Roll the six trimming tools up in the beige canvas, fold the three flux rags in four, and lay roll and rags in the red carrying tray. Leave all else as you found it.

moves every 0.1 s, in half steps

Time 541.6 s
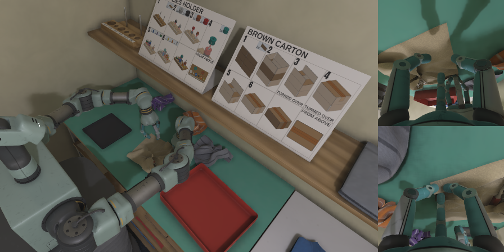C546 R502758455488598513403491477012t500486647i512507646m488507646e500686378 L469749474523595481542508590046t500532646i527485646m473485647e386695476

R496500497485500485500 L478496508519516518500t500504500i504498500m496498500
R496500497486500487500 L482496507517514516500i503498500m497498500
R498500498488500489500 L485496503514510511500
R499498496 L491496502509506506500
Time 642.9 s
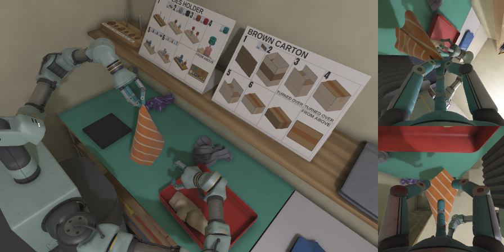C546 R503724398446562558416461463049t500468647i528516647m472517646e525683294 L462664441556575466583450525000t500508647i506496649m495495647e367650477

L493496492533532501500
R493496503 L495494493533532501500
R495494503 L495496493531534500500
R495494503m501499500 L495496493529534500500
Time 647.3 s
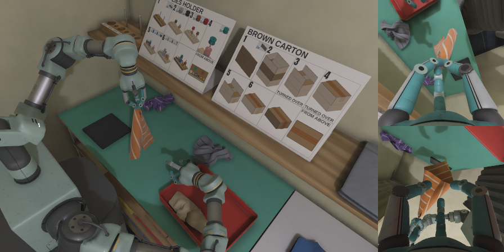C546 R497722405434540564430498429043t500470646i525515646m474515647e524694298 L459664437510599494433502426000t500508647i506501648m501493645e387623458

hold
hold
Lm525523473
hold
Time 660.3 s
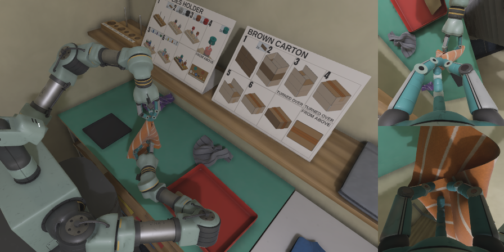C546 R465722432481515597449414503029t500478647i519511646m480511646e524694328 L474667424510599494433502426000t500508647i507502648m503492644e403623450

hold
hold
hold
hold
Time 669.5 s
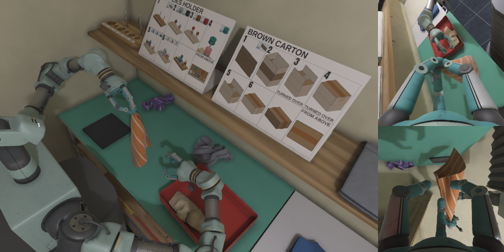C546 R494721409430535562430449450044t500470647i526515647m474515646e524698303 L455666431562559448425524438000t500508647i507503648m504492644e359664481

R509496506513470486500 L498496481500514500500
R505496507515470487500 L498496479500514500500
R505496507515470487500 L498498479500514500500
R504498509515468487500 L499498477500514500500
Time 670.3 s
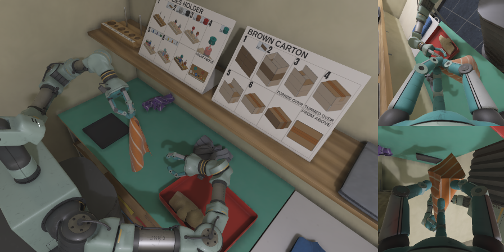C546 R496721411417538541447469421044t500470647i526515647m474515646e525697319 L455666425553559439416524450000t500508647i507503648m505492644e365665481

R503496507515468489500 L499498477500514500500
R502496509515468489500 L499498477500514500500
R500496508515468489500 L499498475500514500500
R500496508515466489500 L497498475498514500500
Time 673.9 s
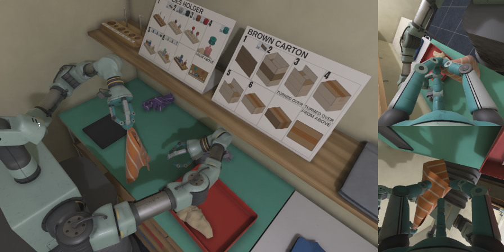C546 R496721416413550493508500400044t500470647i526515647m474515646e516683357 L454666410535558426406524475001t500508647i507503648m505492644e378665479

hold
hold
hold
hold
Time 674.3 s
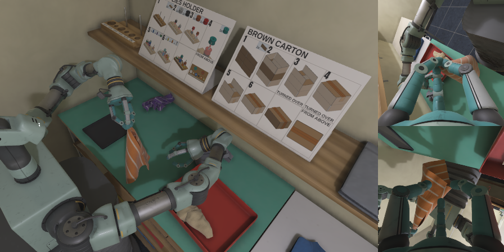C546 R496721416413550493508500400044t500470647i526515647m474515646e516683357 L454666410535558426406524475001t500508647i507503648m505492644e378665479

hold
hold
hold
hold
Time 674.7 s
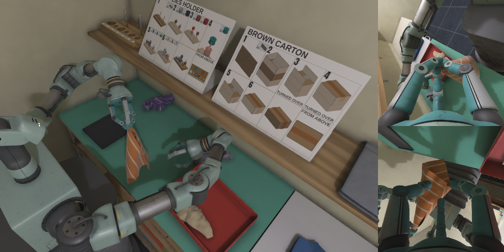C546 R496721416413550493508500400044t500470647i526515647m474515646e516683357 L454666410535558426406524475001t500508647i507503648m505492644e378665479

hold
hold
hold
hold
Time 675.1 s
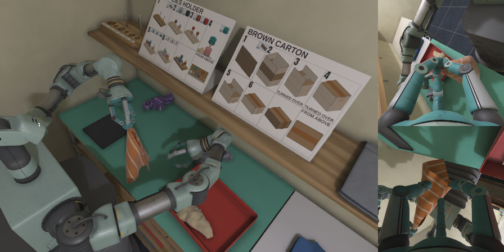C546 R496721416413550493508500400044t500470647i526515647m474515646e516683357 L454666410535558426406524475001t500508647i507503648m505492644e378665479

hold
hold
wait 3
R496498491498506502500
R495498487493512503500
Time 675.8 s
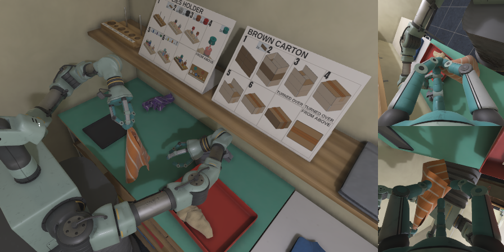C546 R496721416413549493508500400044t500470647i526515647m474515646e516683356 L454666410535558426406524475001t500508647i507503648m505492644e378665479

R496500479489522506500
R495498476484528509500t500501500i499500500
R494498472481532510500
R494498472481534510500
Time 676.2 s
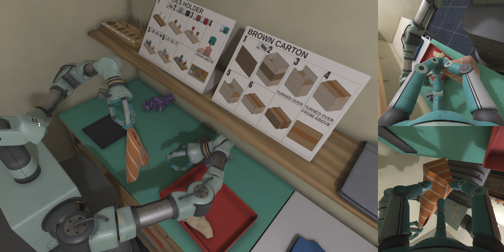C546 R495721413411546502494492400043t500471647i525515647m474515646e520687347 L455666410535558426406524475001t500508647i507503648m505492644e378665479

R491498474481534512500
R491498474481536512500t500501500i499499500m501499500
R489498475481534512500
R491498476481534512500m500499500
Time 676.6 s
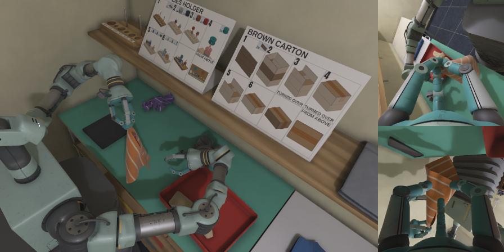C546 R494721410410541514476481405041t500472647i524514647m475514646e523692334 L455666410535558426406524475001t500508647i507503648m505492644e378665479

R488498477481534512500m501499500
R488500477481534512500t500501500m501500500
R486500479483534513500m501500500
R486500479483534513500
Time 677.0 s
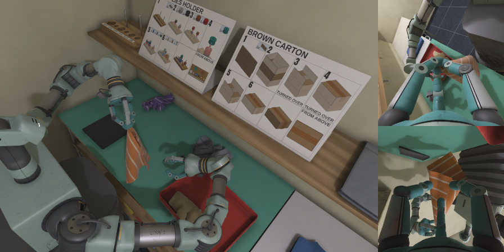C546 R493721407411537527460469414039t500473647i524514646m476514646e525696323 L455666410535558426406524475001t500508647i507503648m505492644e378665479

R486500479483534513500
R486500479483534513500t500501500
R486498481485534513500i499499500m501499500
R486500481485534513500i500499500m500500501
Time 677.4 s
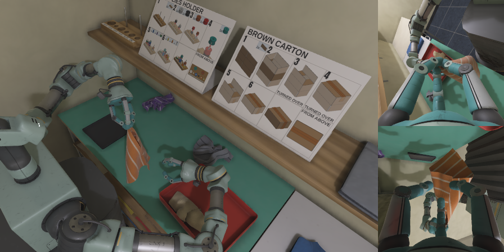C546 R491721404415534541448458426038t500473647i524514646m476514646e524699311 L455666410534558426406524475001t500508647i507503648m505492644e378665479

R486500481485534513500i499499500m501499500
R484500480485534513500t500501500
R484500480485534513500i499500500
R481500482485534513500m501500500
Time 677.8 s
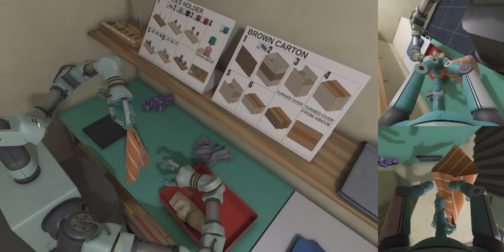C546 R489722401422531554438448441037t500474647i523513646m477513647e523700300 L455666410534558426406524475001t500508647i507503648m505492644e378665479

R481500482487534516500i499500500m501500500
R479500481488534518500t500501500
R477502481488536520500m501499500
R475502481489538524500
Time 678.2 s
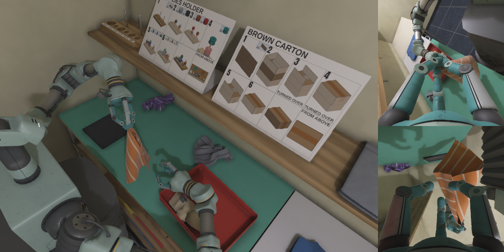C546 R487722399430529565434439456035t500475647i522513646m478513647e521700290 L455666410534558426406524475001t500508647i507503648m505492644e378665479

R473504482490538527500i499499500m501499500
R473504482492538531500i500499500
R470504486493538531500t500504499i496497499m505498499
R470504488494536529500t500501500i500501500m501500500
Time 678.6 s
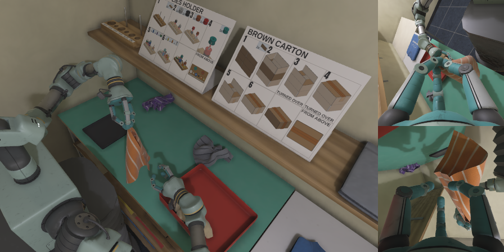C546 R483723396442522578438426475032t500476647i521512646m479512646e518700280 L455666410534558426406524475001t500508647i507503648m505492644e378665479

R471504490496534528500t500504499i496498499m504498499
R473504492497532524500t500499500i500501500m499500500
R474504497498528520500i500500501
R475502501499524516500t500499500i501500500m499500500
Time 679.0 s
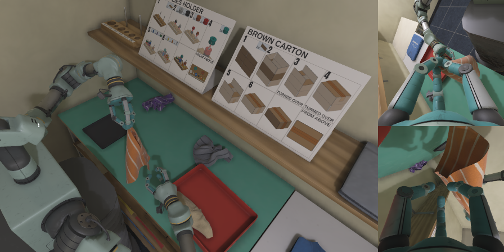C546 R479724395455517588446417488029t500477646i520512646m481511646e515701275 L455666410534558426406524475001t500508647i507503648m505492644e378665479

R476502505500520510500i500500501
R478500510501516506500i499500500
R476498515502512502500t500503499i495497498m504498498
R476498519500510500500t500499500i499499499m499501500
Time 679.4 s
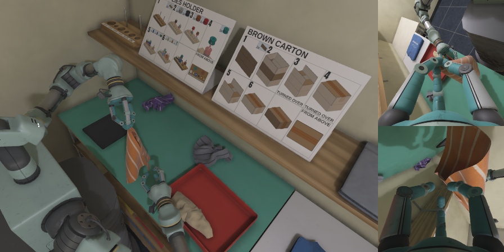C546 R476725397463514592449414493028t500478646i519511646m481511646e515702276 L455666410534558426406524475001t500508647i507503648m505492644e378665479

R478498518t500503499i495497498m504498499
R483498515t500507497i491495496m509495496
R488498510t500510496i487493494m513493494
Rt500497502i505503502m496502502
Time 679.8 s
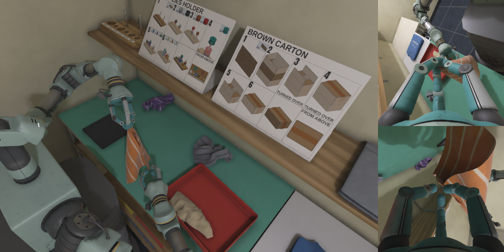C546 R473725400466515593449414495010t500485643i510506642m489506642e518701281 L455666410534558426406524475001t500508647i507503648m505492644e378665479

hold
hold
Ri504502502
hold
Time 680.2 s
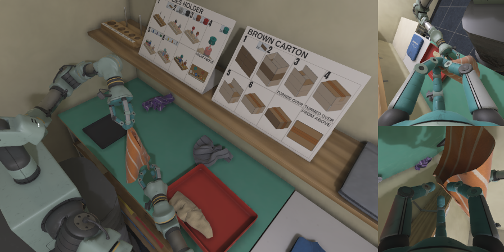C546 R473725400466515593449414495028t500478647i519511647m481511646e518701281 L455666410535558426406524475001t500508647i507503648m505492644e378665479

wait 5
R497498504500504500500
R496498509500506500500
R493498515500510500500
R494498521500514500500
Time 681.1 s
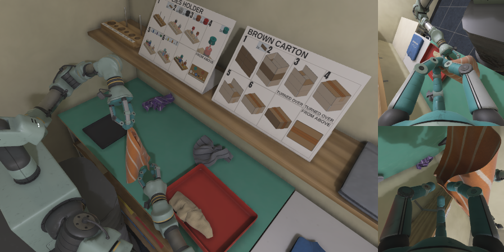C546 R473725402469515594449414497028t500478647i519511647m481511646e518701283 L455666410535558426406524475001t500508647i507503648m505492644e378665479

R493498523500516500500
R495498523500514500500
R496498520500512500500
R497498516500510500500
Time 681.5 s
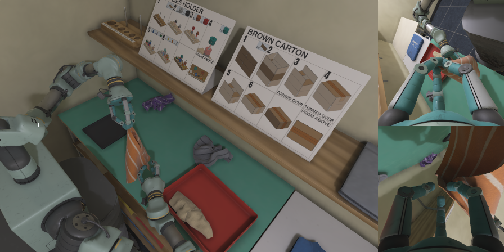C546 R472725405476515596448414500028t500478647i519511647m481511646e520702288 L455666410535558426406524475001t500508647i507503648m505492644e378665479

R498498510
hold
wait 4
R496498501t500502500i498499500m501500501
R493498503t500503499i497498499m503499499
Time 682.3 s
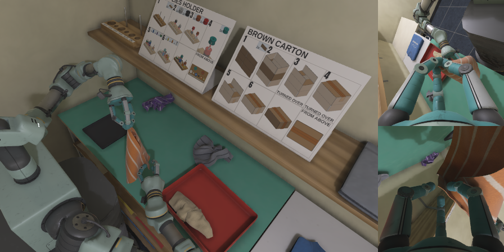C546 R473725406478515597449414502027t500478647i519511647m481511646e520703290 L455666410534558426406524475001t500508647i507503648m505492644e378665479

Rt500510496i488493494m511494495
Rt500503499i497498499m503498499
Rt500506497i492495496m508495496
Rt500497502i503502502m497501502
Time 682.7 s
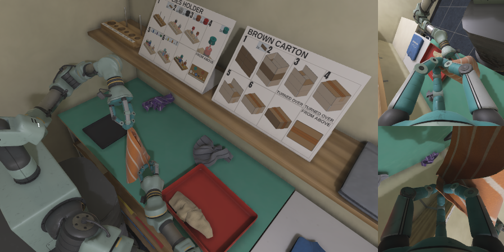C546 R472725407478515597449414502010t500486644i510506643m489506643e520703291 L455666410535558426406524475001t500508647i507503648m505492644e378665479

Rt500501500i499499500m501499500
Rt500502500i498499500m502499500
Rt500502499i498499499m503499499
Rt500504499i495497498m506497498
Rt500512494i486492491m515492491
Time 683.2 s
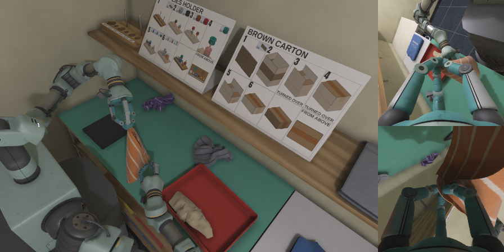C546 R472725407478515597449414502007t500487644i509505643m491505643e520703291 L455666410535558426406524475001t500508647i507503648m505492644e378665479

Rt500520488i477487482m523487482
Rt500519489i477487482m523487482
hold
hold
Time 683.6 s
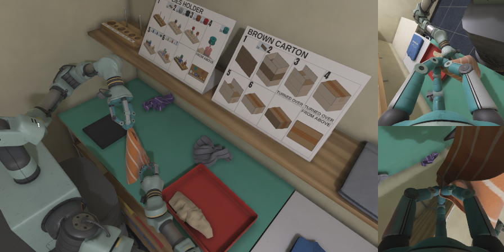C546 R472725407478515597449414502000t500492643i506504642m494504642e520703291 L455666410534558426406524475001t500508647i507503648m505492644e378665479

Ri477487482
Rt500518489m522487482
hold
Ri477486481
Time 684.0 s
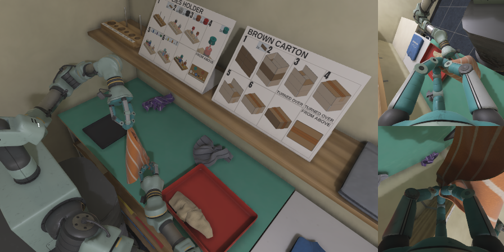C546 R472725407478515597449414502000t500492643i506504642m494504642e520703291 L455666410534558426406524475001t500508647i507503648m505492644e378665479

hold
hold
hold
hold
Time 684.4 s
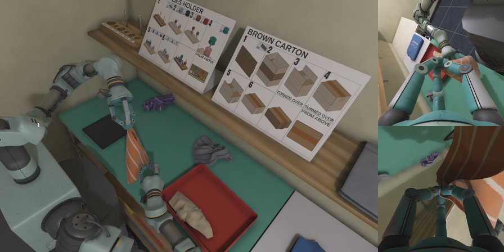C546 R472725407478515597449414502000t500492643i506504642m494504642e520703291 L455666410534558426406524475001t500508647i507503648m505492644e378665479

hold
hold
hold
hold
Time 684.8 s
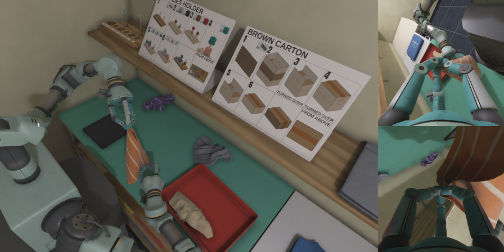C546 R472725407478515597449414502000t500492643i506504642m494504642e520703291 L455666410534558426406524475001t500508647i507503648m505492644e378665479

hold
hold
hold
hold
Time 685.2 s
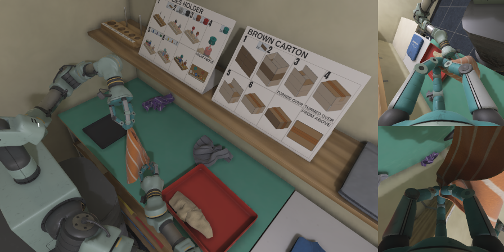C546 R472725407478515597449414502000t500492643i506504642m494504642e520703291 L455666410534558426406524475001t500508647i507503648m505492644e378665479

hold
R502494502496496497500 L489498504504498501500
R507488504493492492500 L482500508506496499500e479488502
R515480507488488487500 L470502516513494499500
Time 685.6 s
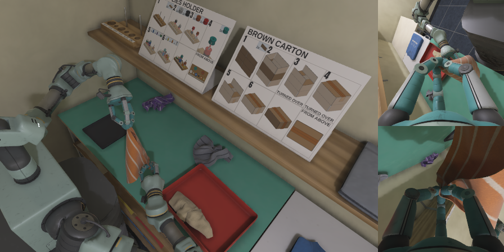C546 R472725407478516596448415502000t500492643i506504642m494504642e521701291 L454666411535559427406524475001t500508647i507503648m505492644e377664479

R521474508483484484500 L461504520517494497500
R523468509479482481500 L456506524519494498500
R525464509479480481500t500519488i476486481 L454508525519492498500
R522462511479480481500 L456510526518492500500
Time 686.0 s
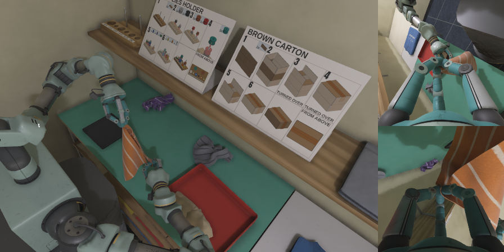C546 R475721408471526592441420504000t500492643i508504643m495501642e525685295 L449667414538565434408527474001t500508647i507503648m505492644e369662480

R522462511479480481500i474486479 L458510526520492500500
R522460513477480481500 L460512524521492498500
R522458513477480481500 L460514524521492498500
R522454513477480481500 L460516524521492498500
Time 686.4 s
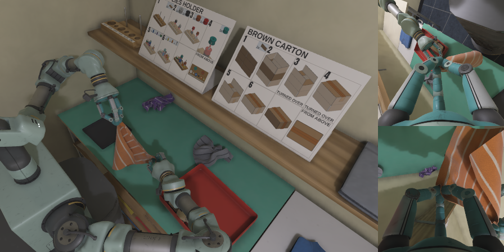C546 R479716410463542583431427506000t500492643i508504643m494501642e525662302 L442670419542572444409532472001t500508647i508503648m505492644e361660480

R518454512480480479500 L462516525521492498500
R516454513480480479500 L465518523520492500500
R514454513480480479500 L465518521520490500500
R513452515479480481500e449392557 L467520520521490498500
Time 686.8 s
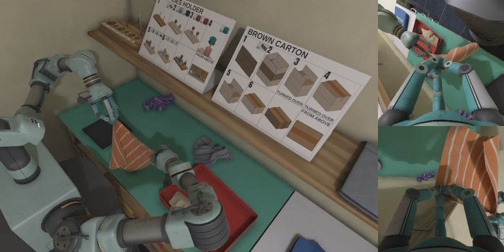C546 R482710412460553574424435506000t500492643i507504643m494501642e518639311 L437673423544577454411535472001t500508647i508503648m506492644e354658480

R511452515477480481500m522490482e452412553 L469520520521492498500
R509452514477480481500e455426550 L471522521521492498500
R507454514478480479500e455436550 L473522521521492498500
R507452514477480481500e455442550 L473524521521492498500
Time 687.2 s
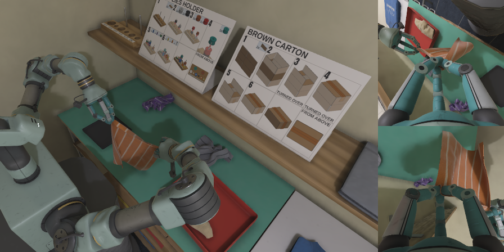C546 R484702414458568561417445504000t500492643i507504643m495501642e511625318 L432677428548581466413540472001t500507647i508503648m506492644e348658479

R505450513479480481500e457452548 L476524519521492498500
R503448515479480481500e462460547 L476526519520492500500
R501450515479478481500e466470546 L480526518520492500500
R499450516479478481500e469476549 L482526519521490498500
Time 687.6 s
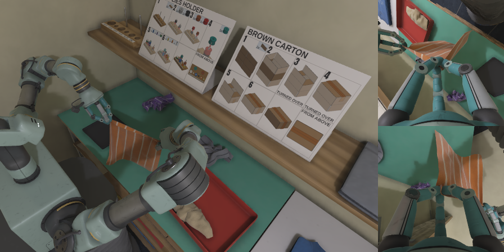C546 R485695417460579547411454500000t500492643i507504643m494500642e504618325 L428682432549584478414543473001t500507647i508503648m506492644e343658478

R496450518479480481500e473482550 L482526517519492498500
R495456515483484484500e476488544 L485522513517492497500
R496464511486488487500e482492537 L488518510513494499500i462514467
R497478505491492492500t500519488e491498525 L493510505508496500500
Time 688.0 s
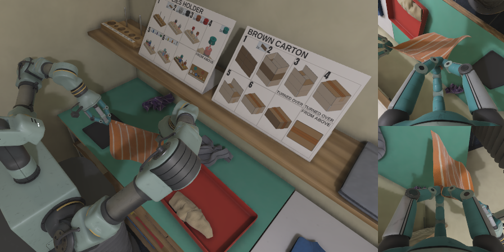C546 R484688419463586534407463495000t500492643i504505643m494500641e500615332 L426686435551585489416547473001t500507647i508503648m506492644e340658478

L498504502
hold
Ri478484480m523490482
hold
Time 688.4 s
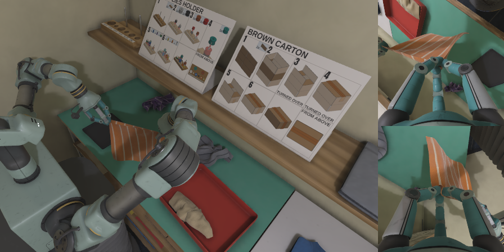C546 R484687420464588532407464494000t500492644i504505643m494500641e499614333 L425687436551585490416548474001t500507647i508503648m506492643e339658478

hold
hold
hold
hold
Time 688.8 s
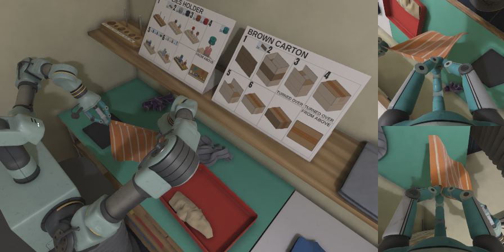C546 R484687420464588532407464494000t500492644i503505643m494500641e499614333 L425687436551585490416548474001t500507647i508503648m506492643e339658478

hold
hold
hold
hold
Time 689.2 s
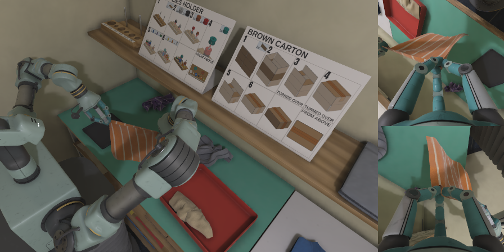C546 R484687420464588532407464494000t500492644i503505643m494500641e499614333 L425687436551585490416547474001t500507647i508503648m506492643e339658478

hold
hold
hold
hold
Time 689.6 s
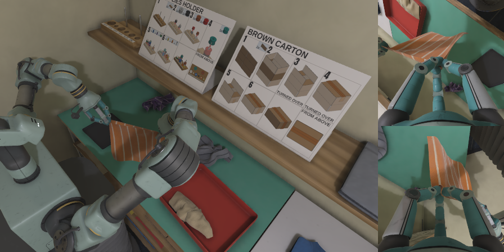C546 R484687420464588532407464494000t500492644i503505643m494500641e499614333 L425687436551585490416547474001t500507647i508503648m506492643e339658478

hold
hold
hold
hold
hold
